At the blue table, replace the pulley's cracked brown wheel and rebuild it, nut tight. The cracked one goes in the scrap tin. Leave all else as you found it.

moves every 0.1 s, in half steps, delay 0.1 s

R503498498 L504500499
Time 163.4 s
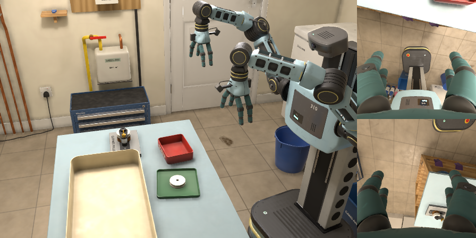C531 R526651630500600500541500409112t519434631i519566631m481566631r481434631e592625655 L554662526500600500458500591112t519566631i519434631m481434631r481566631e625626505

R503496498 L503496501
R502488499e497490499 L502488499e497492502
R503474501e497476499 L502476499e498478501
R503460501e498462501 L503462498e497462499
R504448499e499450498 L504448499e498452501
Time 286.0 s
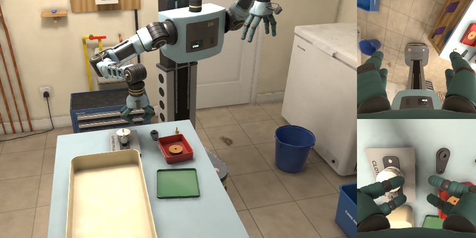C531 R462694559499600499598501522033t519475610i519524611m481525611r481476610e415653618 L581611592500600500418500443112t519566631i519434631m481434631r481566631e589576665

R567548537t500498501
R540548524
R518534512m500502500
hold
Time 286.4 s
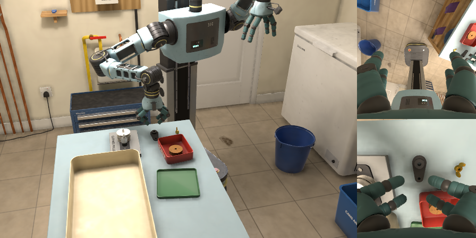C531 R474699565499600500597501522034t519475611i519525610m481525610r481475610e416651614 L581611592500600500418500443112t519566631i519434631m481434631r481566631e589576665

hold
R502502503500500500500
hold
hold
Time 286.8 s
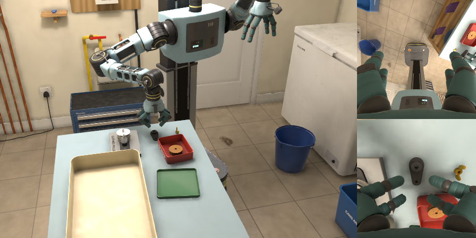C531 R476703566500600500597500522035t519474611i519526610m481526610r481474610e416651614 L581611592500600500418500443112t519566631i519434631m481434631r481566631e589576665

R499514503
R499530503
R499552503
R499566503
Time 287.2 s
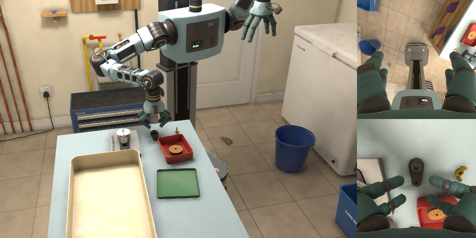C531 R476705566500600500597500522035t519474611i519526610m481526610r481474610e416651614 L581611592500600500418500443112t519566631i519434631m481434631r481566631e589576665

R501566502
R501554502
R499536503
Rt500503499i500496499m500497499r500504499
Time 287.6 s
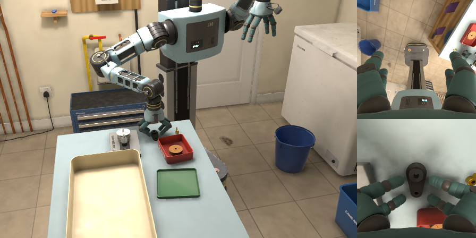C531 R476715566500600500597500522036t519474611i519526610m481526610r481474610e417652614 L581611592500600500418500443112t519566631i519434631m481434631r481566631e589576665

R501508504
R501504502m500497499
Rt500506499i500496499m500496499r500506499
R501500502i500494499m500494499
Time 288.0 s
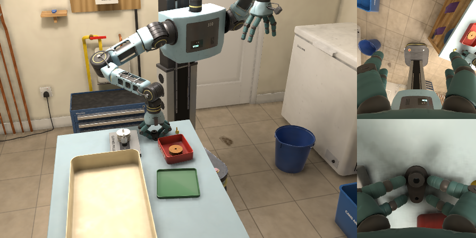C531 R476718566500600500597500522030t519477610i519523610m481524610r481477610e417652614 L581611592500600500418500443112t519566631i519434631m481434631r481566631e589576665

Rt500500499i500499500r500505500
Rm500495500r500505500
Rt500498500m500495500r500505500
Rm500495500r500503500
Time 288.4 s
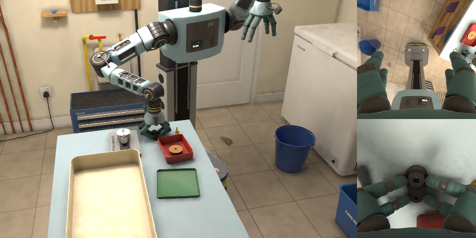C531 R476718566500600500597500522025t519479609i519520609m481518609r481483609e417652613 L581611592500600500418500443112t519566631i519434631m481434631r481566631e589576665

Ri500499500m500499500r500501499
Rt500504498i500494497m500496497r500505497
Rm500495497
Rt500504498i500494497m500495497r500506496
R499500503t500504498i500493497m500494496r500507496
R499498503t500505498m500493496
R499492503i500492496r500508495
R499478503t500506497m500492495r500509494
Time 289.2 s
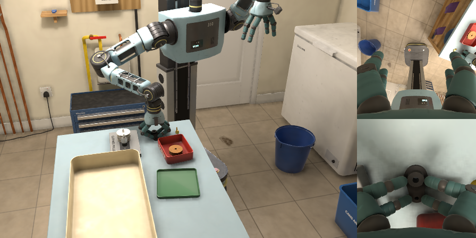C531 R476718566500600500597500522024t519479608i519519608m481516609r481484609e417652614 L581611592500600500418500443112t519566631i519434631m481434631r481566631e589576665

R499458503i500491495m500491494
R498432501i500490494r500510494
R494410499t500507496i500489493m500490493r500511493
R479400490
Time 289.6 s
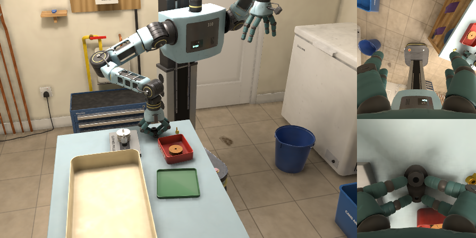C531 R476713566500600500597500522024t519479609i519519609m481516609r481485609e416652614 L581611592500600500418500443112t519566631i519434631m481434631r481566631e589576665

R460402476i500488492m500489492r500512492
R435422459500502500500
R414444446
R399468437501504502500
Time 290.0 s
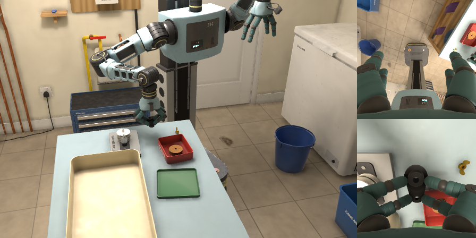C531 R471698562501600500597499522024t519479609i519519609m481516609r481485609e416652616 L581611592500600500418500443112t519566631i519434631m481434631r481566631e589576665

R393484432e496492501
R398496436499504503500e497488495
R408502443e497486492
R432510459
